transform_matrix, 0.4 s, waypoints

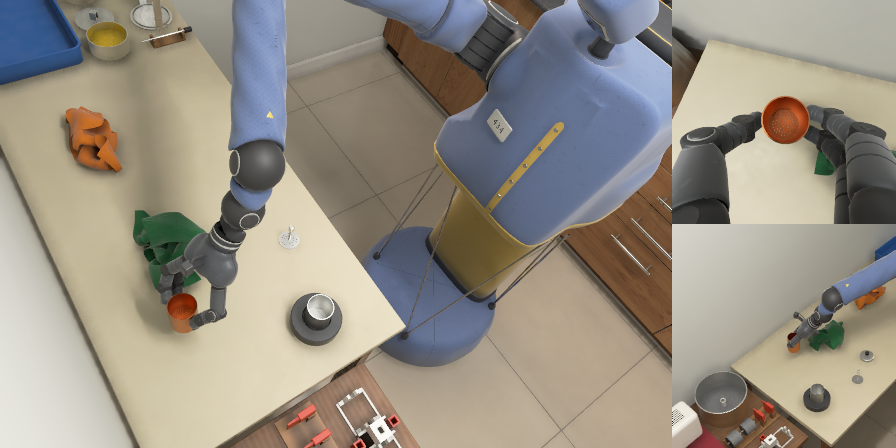R 918 -90 112, 53 10 -84, 17 -99 -1, 51, tips 0 -37 177, 15 37 178, -15 36 178. Base. Camera 1045 311 1113, -42 -34 -84, -81 57 17
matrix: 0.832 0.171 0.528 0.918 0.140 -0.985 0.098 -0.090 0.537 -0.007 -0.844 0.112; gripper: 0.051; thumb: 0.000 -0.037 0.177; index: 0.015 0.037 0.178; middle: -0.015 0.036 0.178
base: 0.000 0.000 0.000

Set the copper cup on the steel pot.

matrix: 0.804 0.321 0.501 0.774 0.267 -0.947 0.180 -0.037 0.532 -0.011 -0.847 0.160; gripper: 0.036; thumb: 0.000 -0.028 0.175; index: 0.015 0.030 0.177; middle: -0.015 0.030 0.177
